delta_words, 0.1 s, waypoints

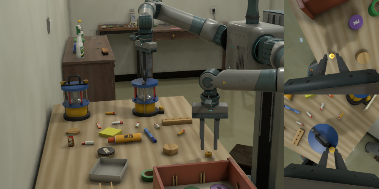R 10 503 1975, 0 100 0, -54 0 84, 24. L 234 641 1399, 0 100 0, -100 0 9, 36. Base. Camera 688, -1 30 96, 100 3 0

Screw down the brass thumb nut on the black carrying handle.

R left 1 away 2 ccw 17 open 8 L right 0 tipaway 0 B500500500
